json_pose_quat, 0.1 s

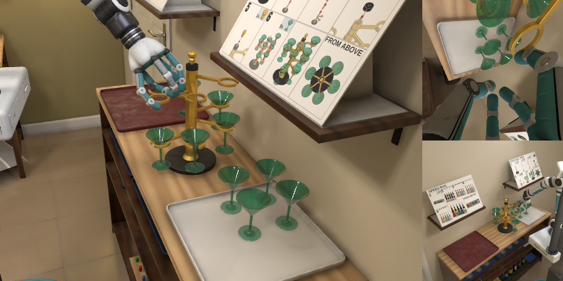R 558 -75 1182, 55 -38 -74, 55 -51 67, 13, tips 0 -7 146, 58 -18 147, 11 15 147, -11 15 147, -58 -19 147. Base. Camera 417 -1045 1587, 21 85 -49, 97 -23 4
{"arm": {"position": [0.558, -0.075, 1.182], "rotation": [0.309, 0.849, 0.389, 0.182], "gripper": 0.013, "thumb": [0.000, -0.007, 0.146], "index": [0.058, -0.018, 0.147], "middle": [0.011, 0.015, 0.147], "ring": [-0.011, 0.015, 0.147], "little": [-0.058, -0.019, 0.147]}, "base": [0.000, 0.000, 0.000]}

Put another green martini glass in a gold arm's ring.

{"arm": {"position": [0.572, -0.124, 1.164], "rotation": [0.314, 0.855, 0.375, 0.172], "thumb": [0.000, -0.006, 0.146], "middle": [0.011, 0.016, 0.147], "ring": [-0.011, 0.016, 0.147]}}
